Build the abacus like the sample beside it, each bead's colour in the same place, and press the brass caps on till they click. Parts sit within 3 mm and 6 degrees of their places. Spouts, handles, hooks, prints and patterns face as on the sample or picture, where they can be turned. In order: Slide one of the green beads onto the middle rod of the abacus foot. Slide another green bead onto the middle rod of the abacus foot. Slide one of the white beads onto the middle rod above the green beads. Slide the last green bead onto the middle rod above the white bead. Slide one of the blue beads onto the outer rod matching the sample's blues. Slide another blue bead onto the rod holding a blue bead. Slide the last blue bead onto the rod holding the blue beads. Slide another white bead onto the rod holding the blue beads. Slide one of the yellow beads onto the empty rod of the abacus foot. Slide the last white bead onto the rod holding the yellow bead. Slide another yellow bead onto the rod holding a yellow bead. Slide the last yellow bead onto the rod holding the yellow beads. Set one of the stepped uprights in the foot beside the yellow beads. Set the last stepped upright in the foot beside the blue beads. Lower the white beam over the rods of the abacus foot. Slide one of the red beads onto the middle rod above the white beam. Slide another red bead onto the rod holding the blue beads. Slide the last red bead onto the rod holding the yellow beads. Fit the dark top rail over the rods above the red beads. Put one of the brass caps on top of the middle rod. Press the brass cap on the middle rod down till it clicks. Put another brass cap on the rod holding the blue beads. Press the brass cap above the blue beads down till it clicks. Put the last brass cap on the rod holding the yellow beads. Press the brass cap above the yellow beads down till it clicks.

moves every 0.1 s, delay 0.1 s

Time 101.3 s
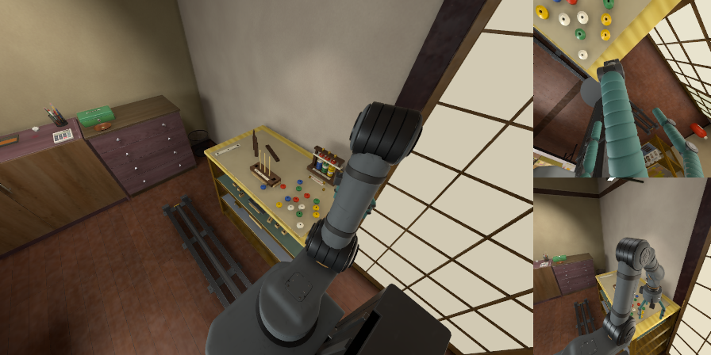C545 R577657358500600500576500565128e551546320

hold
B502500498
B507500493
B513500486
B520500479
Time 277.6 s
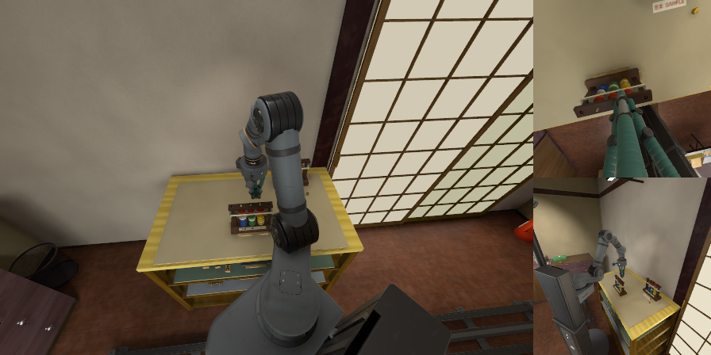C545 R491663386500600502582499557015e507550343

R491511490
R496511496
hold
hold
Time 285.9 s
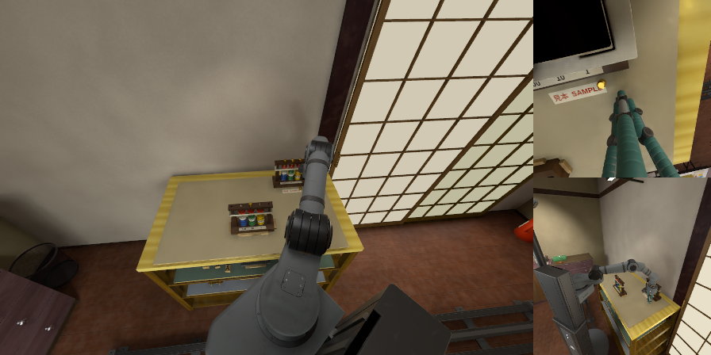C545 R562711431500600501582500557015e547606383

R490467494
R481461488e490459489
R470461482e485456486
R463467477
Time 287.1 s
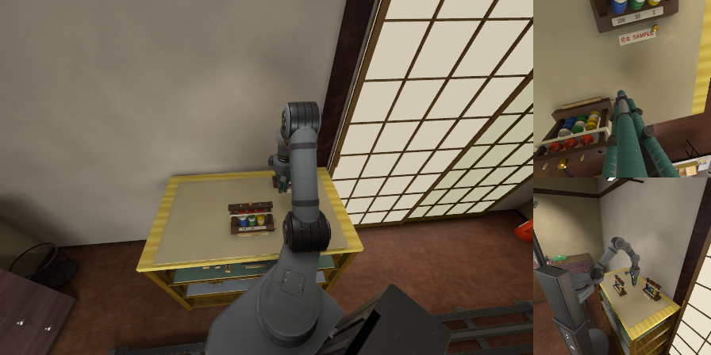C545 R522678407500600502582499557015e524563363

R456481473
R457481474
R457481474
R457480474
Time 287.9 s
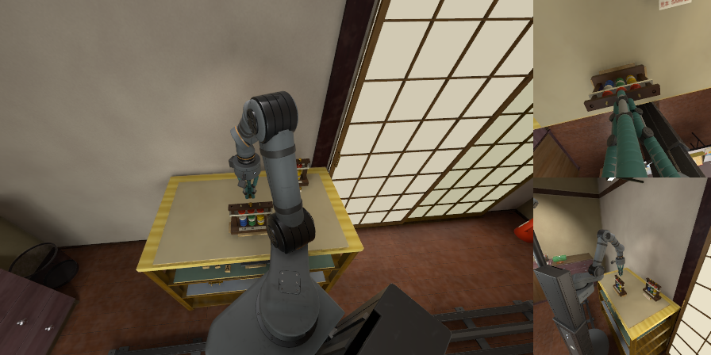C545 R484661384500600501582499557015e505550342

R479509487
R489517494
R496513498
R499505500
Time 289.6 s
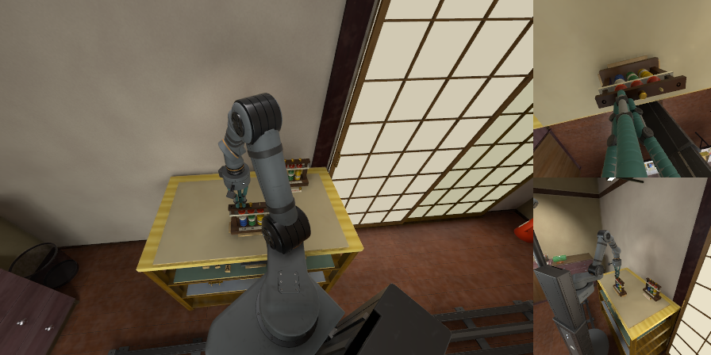C545 R474668378500600501582500557015e496552344

hold
hold
hold
hold
hold
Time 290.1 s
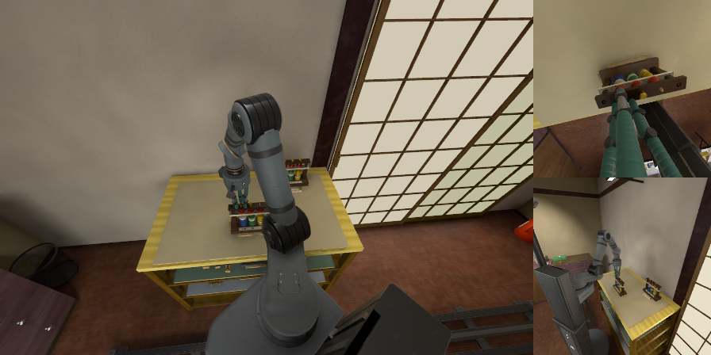C545 R474669378500600501582500557026e496552344

hold
R500494500
R500488500500500500474
R500490500
hold
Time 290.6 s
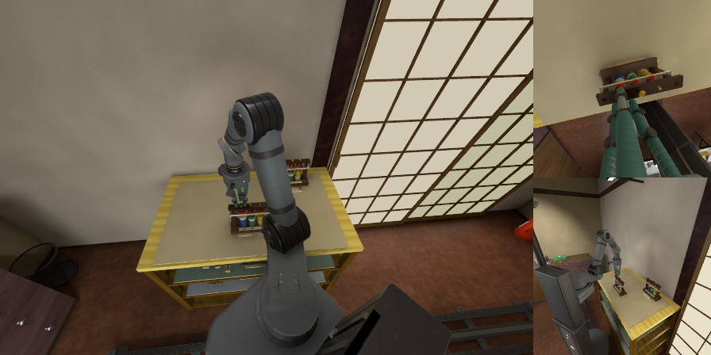C545 R474665378499600501582500557024e497551342

R500500500
hold
hold
hold
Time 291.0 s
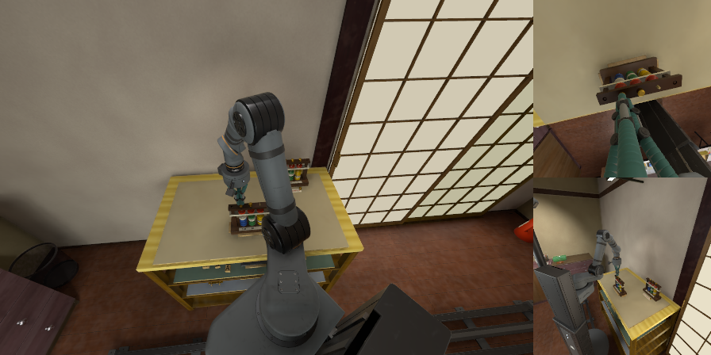C545 R474665378500600501582500557002e498551342

hold
hold
R500505500
R500511500
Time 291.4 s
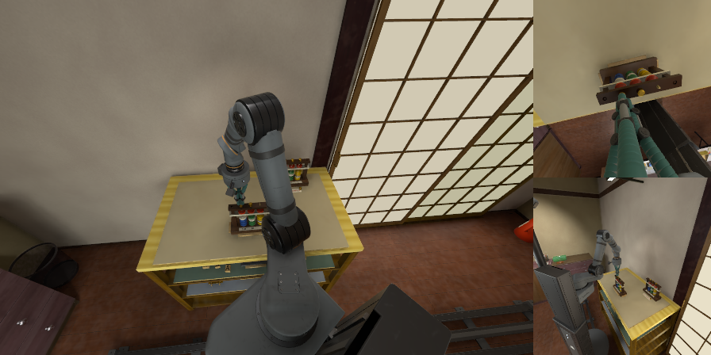C545 R474665378500600501582500557002e498551342

R500514500
R500514500
R500515500
hold
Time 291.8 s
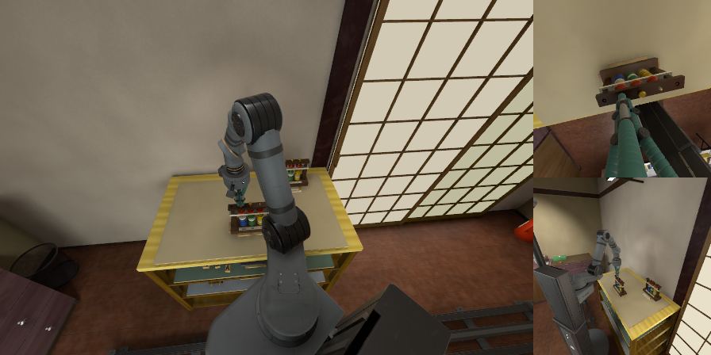C545 R474667380499600502582500557002e496552345

hold
R500504500
R501493501
R505480504499499499500e513496492
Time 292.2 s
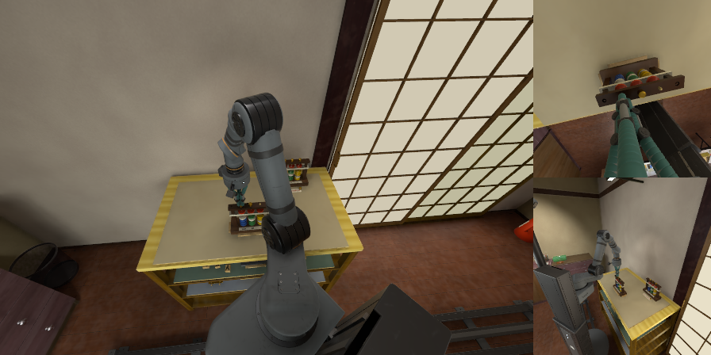C545 R474667378499600501582500557002e497551343

R513472508500498500500
R524484517501493500500
R532501527501488500523
R537512533501485500500
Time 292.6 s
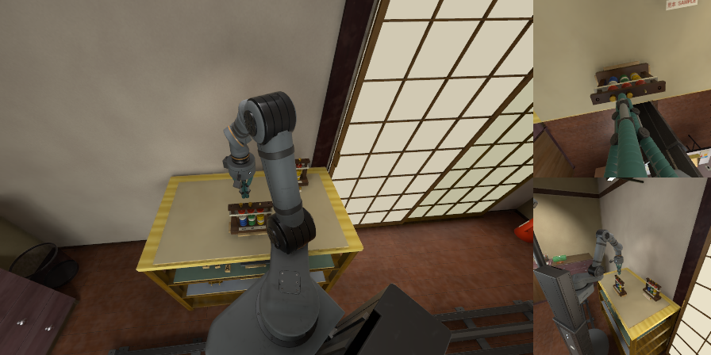C545 R481659384500600502577499563002e503550341

R541516534501483500500
R543517532501483500500
R542517533502483499500
R541517534502483499500
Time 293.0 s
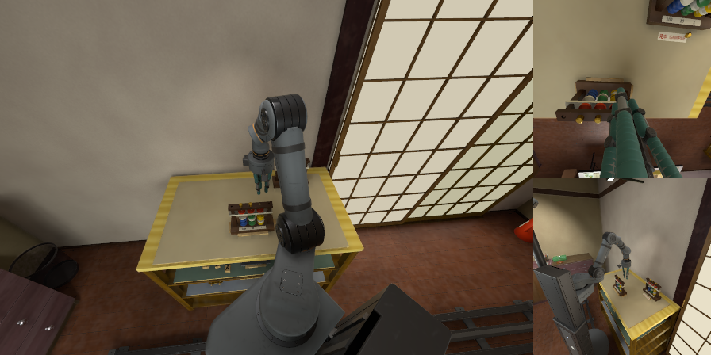C545 R499666398499600502560499580025e511554351

R542517534502483499500
R542517533503483499500
R542517533503483499500
R541516534502483499500
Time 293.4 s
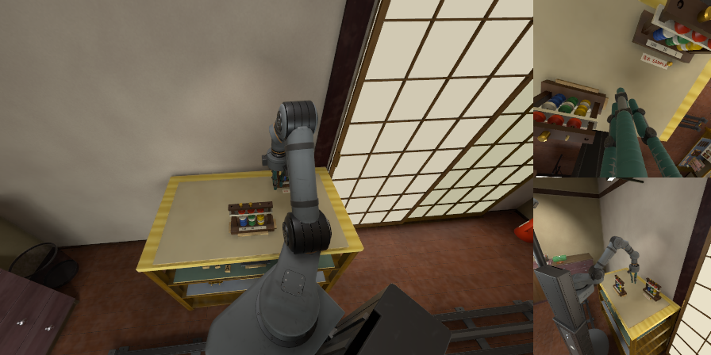C545 R517674412500600505537496593025e521562361

R541517534502483499500
R542517534503483499500
R542517534503483499500
R540521533503483499500
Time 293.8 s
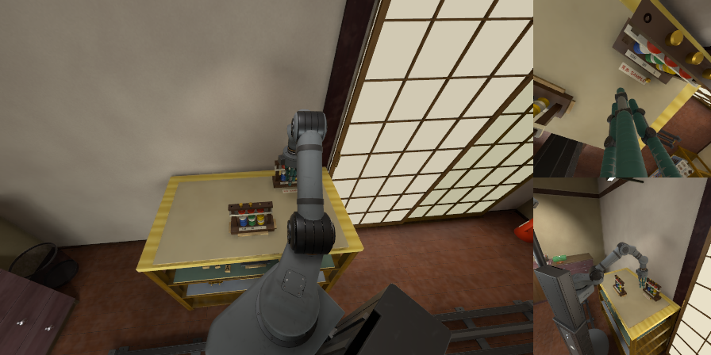C545 R536681426499600507513494599025e532573371

R537527531502484499500
R530535526502489499500
R522540520502494499500
R512537512502497499500
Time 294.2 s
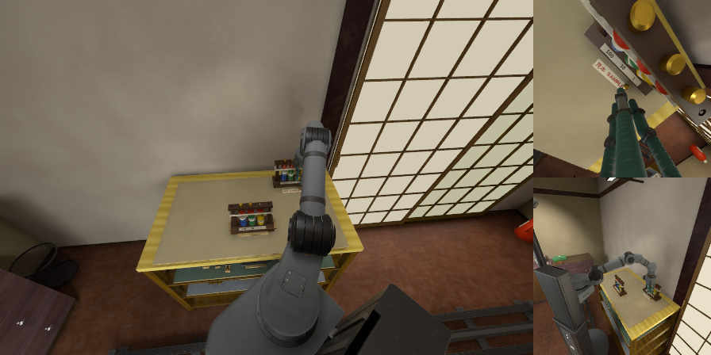C545 R551694438499600508493492599025e541591380

R504528506
R500515502
R499505501
R499501501
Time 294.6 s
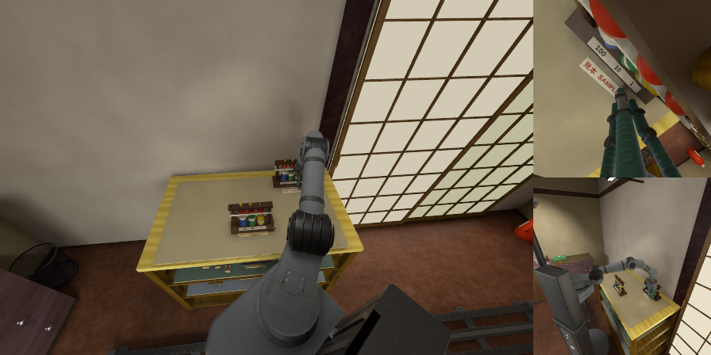C545 R553704440499600509492491599025e543602383

hold
hold
hold
R500506501
R500512502
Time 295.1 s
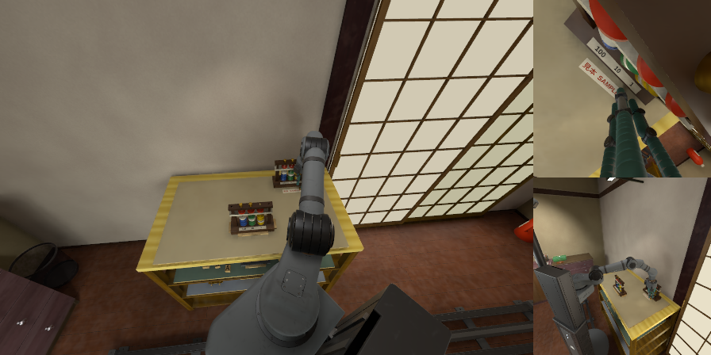C545 R553704440499600509492491599025e543602383

R500516502
R499515502500500500475
R500510501
R500504500
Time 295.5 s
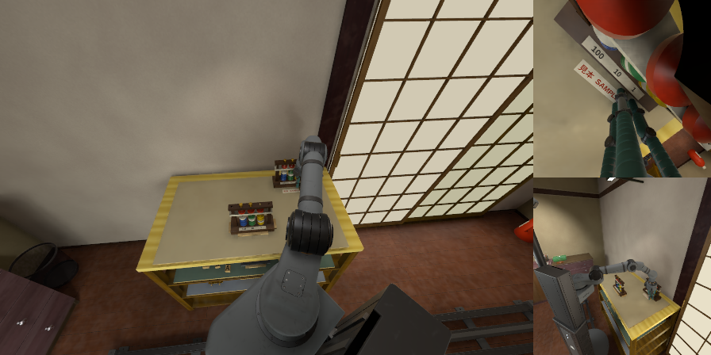C545 R553711441499600509492491599020e543608384

hold
hold
R499490499
R497478497
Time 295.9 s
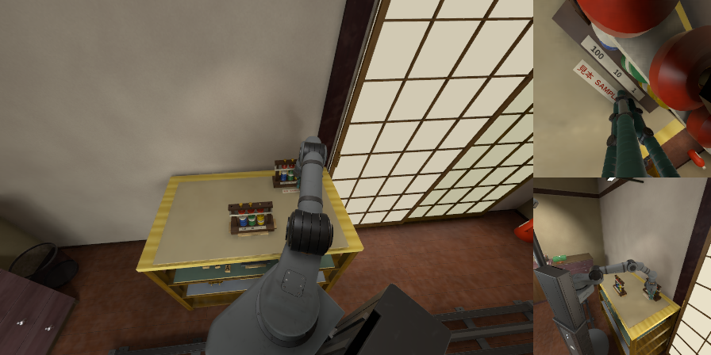C545 R553711441499600509492491599015e543608384

R491465491500501500500
R484458482499503500500
R476459474498506500500
R470465467497509501500e486455479
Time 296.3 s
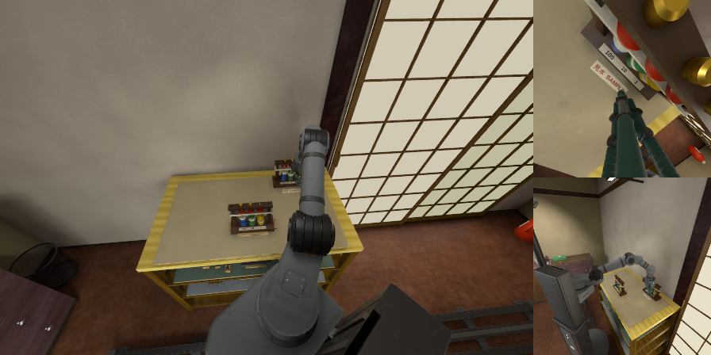C545 R548695436500600510495490599015e541593381

R466472464497511501500
R466475462497512501500
R465477461497512501500
R463477461497512501500
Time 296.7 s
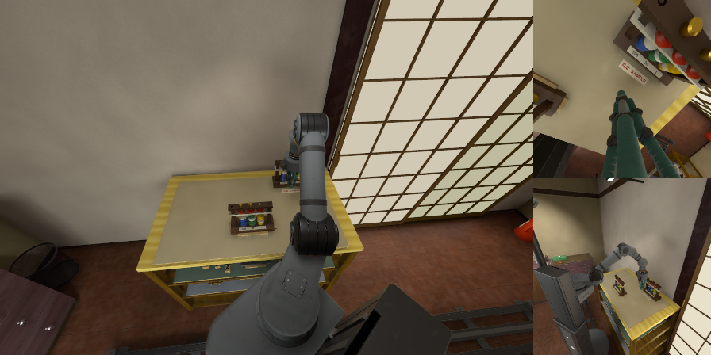C545 R534683421500600508511492599015e533574371

R464477461497511501500
R464477461497511501500
R464477462497512501500
R464477462497512500500
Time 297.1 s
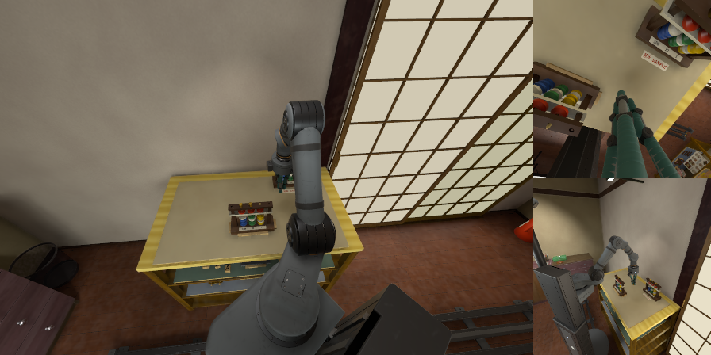C545 R518673404500600505528495596015e525561359

R464477462497512500500
R464478462497511500500
R467481464497510500500
R471487468497509500500
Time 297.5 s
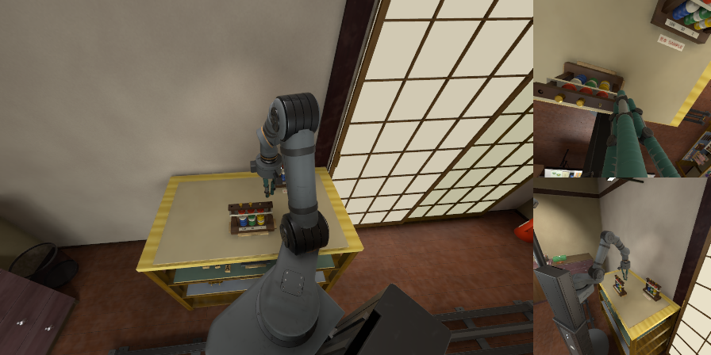C545 R503663388500600503544497590015e517552345

R479500479498506501500
R487511488
R495511496
R499504499
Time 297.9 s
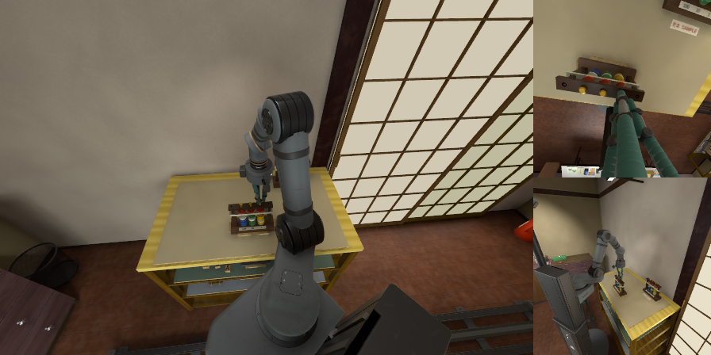C545 R495664380500600501550499587015e512549340

R500500500
hold
hold
R500504501
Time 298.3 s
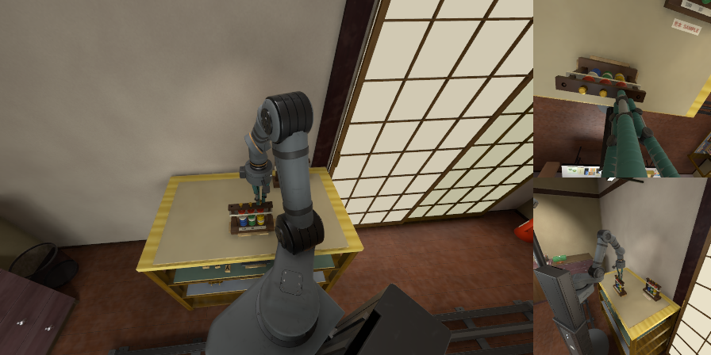C545 R495665380499600501550500587015e512550341

R500508500
R500509500
R500508500
R500505500
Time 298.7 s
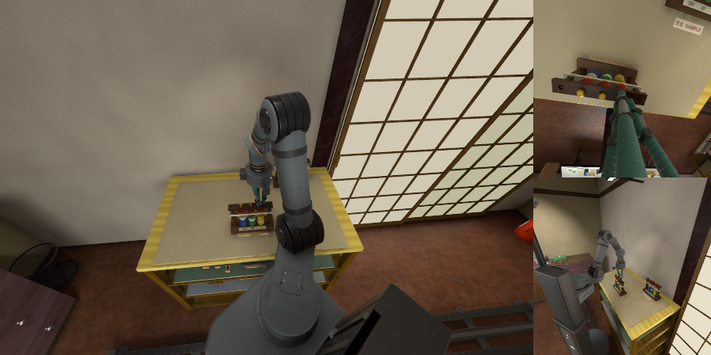C545 R495668380500600501550499587015e511550342

hold
hold
R500501500500500500511
hold
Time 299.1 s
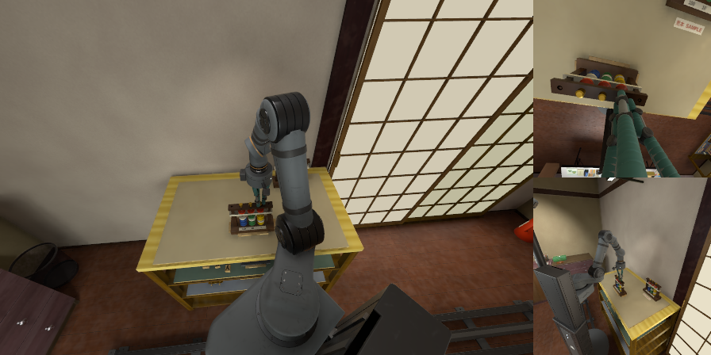C545 R495668380499600501550499587015e511551343

R500501500
hold
hold
hold
R500494500
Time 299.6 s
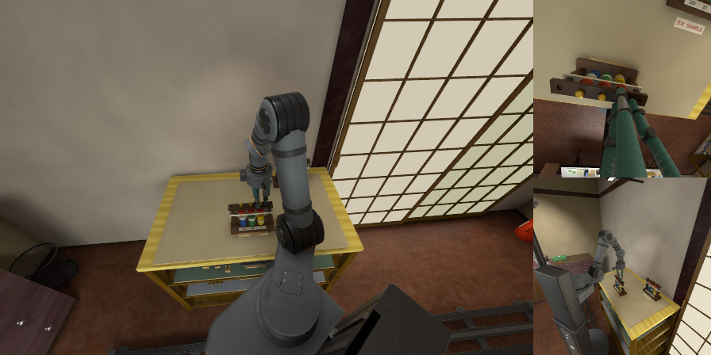C545 R495668380500600501550499587026e511551343

R500488500500500500474
R500490499
hold
hold
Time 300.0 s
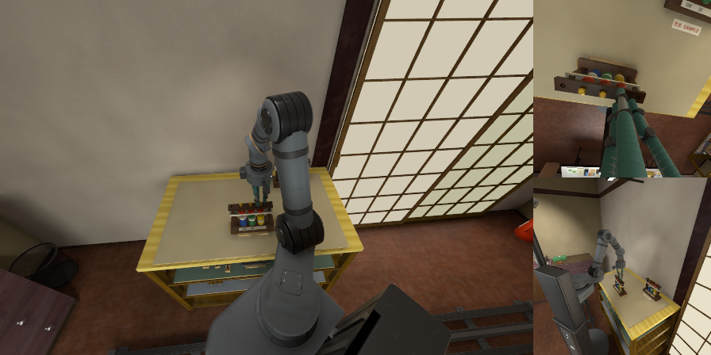C545 R495665380499600501550499587021e512550341

R499500501
hold
R500500500
hold
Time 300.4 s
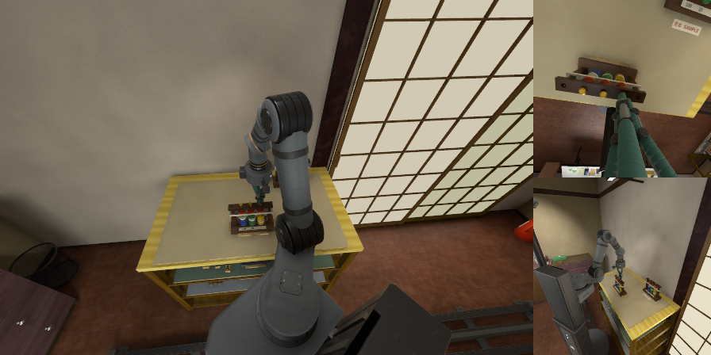C545 R495665380500600501550499587002e512550341

hold
R500506500
R500511500
R500513500
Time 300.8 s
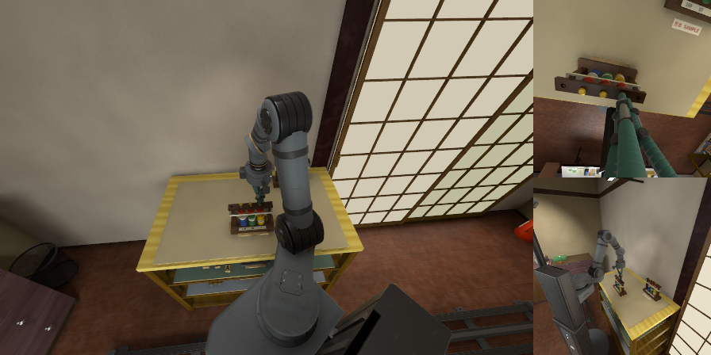C545 R495666380500600501550499587002e511550342

R500514500
R500515500
R499502503500500500500
hold
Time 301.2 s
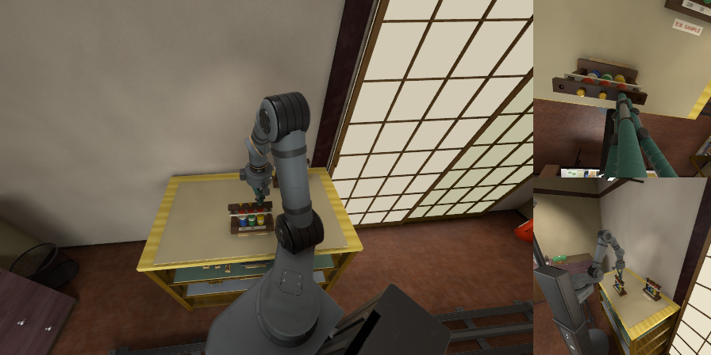C545 R495667381499600502550499587002e511550344

hold
hold
hold
R500502499
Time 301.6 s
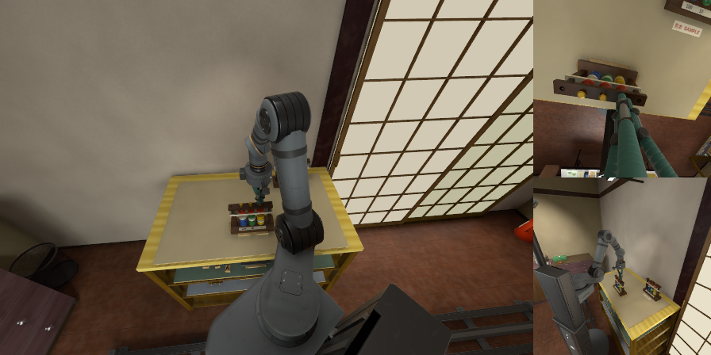C545 R495667381499600503550498587002e511550342

R500501499
R500500499
R500496499499502500500
R500486499499506500500
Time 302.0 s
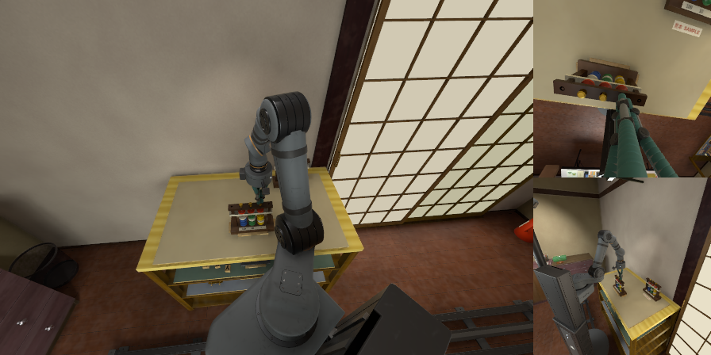C545 R495667381499600502550498587002e511550342

R500478495500510500540
R498477483500513500540
R496482471499516499540
R494491462499518499540
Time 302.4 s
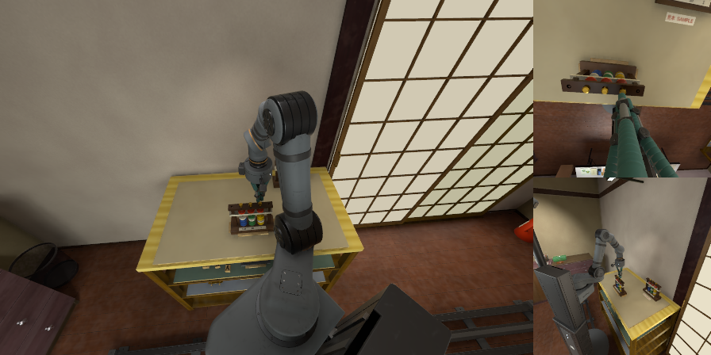C545 R495659377499600502561499579006e513547335

R494498460499517500540
R495501465498515500540
R497501474498511500540
R498501487499505500540e505499496
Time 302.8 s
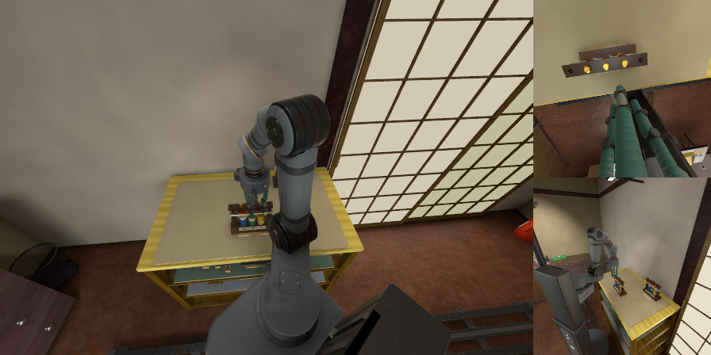C545 R493657363500600501577499563035e515544323

R499500496499502500540
R501500499499500500540
R500500500499500500540
R499500500500500500540
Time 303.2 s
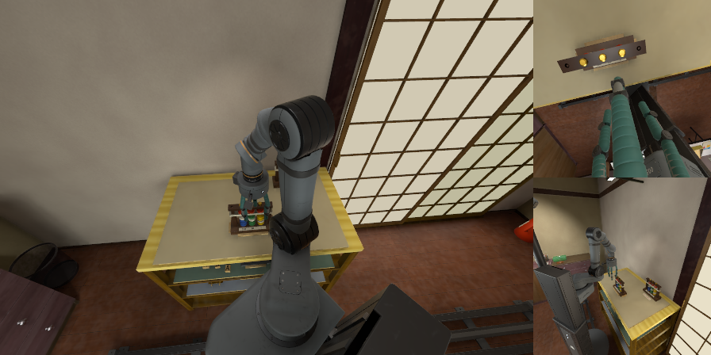C545 R492657358500600500582500557071e516544321

R499500501500500500540
R500500501500500500535
hold
hold
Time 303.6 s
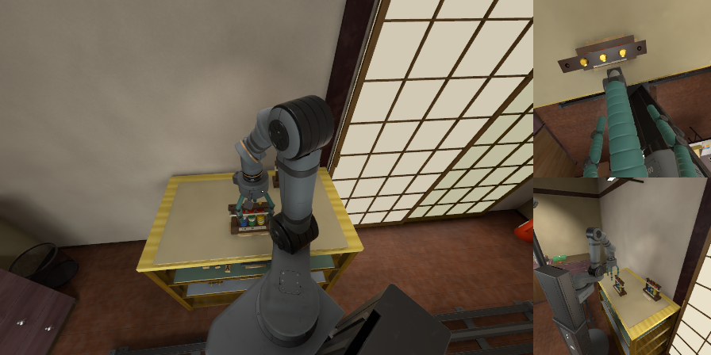C545 R492657358500600500582500557107e516544322

hold
hold
hold
hold
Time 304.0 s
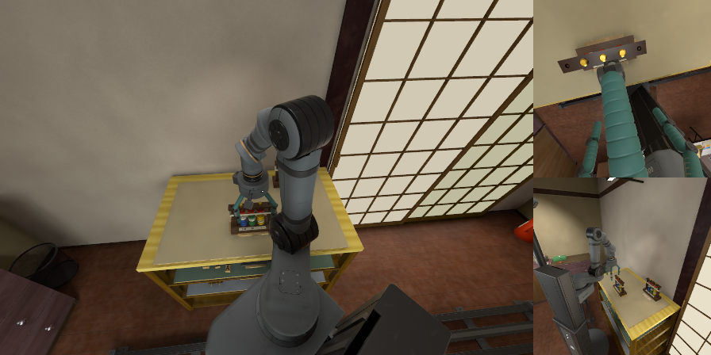C545 R492657358500600500582500557128e516544322

hold
hold
hold
hold
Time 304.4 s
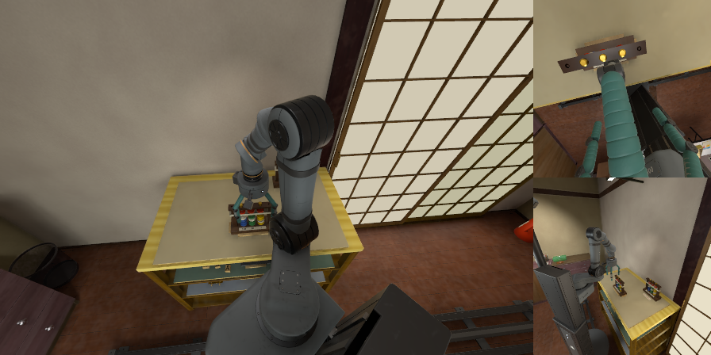C545 R492657358500600500582500557128e516544322

hold
hold
hold
hold
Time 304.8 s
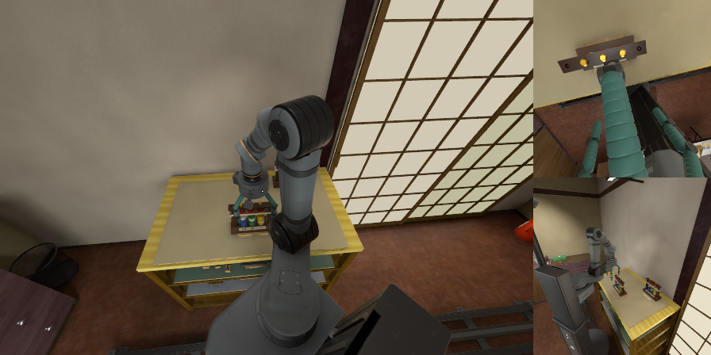C545 R492657358500600500582500557128e516544322

done
